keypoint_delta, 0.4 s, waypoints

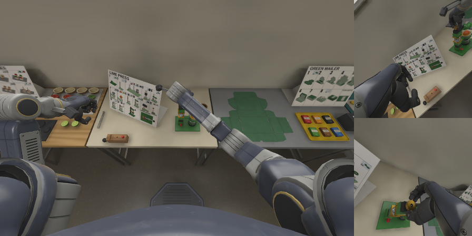R 31 603 479, 0 100 0, 39 0 92, 29, tips 13 23 124, 24 66 124, 6 67 125, -10 43 56, -22 42 51. L -356 464 299, 0 100 0, -17 0 -98, 12, tips 17 -28 106, 17 -66 108, 6 -43 74, -10 -41 66, -22 -39 60. Base. Head 0 58. Camera 847, 0 85 53, 100 0 0

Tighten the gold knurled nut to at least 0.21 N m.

R497500500542500497457500503t501501500i500503501m500502500r500498506l500499503 L499500501500501495501501503t500500500i500500500m500500500l500500500 B500500500
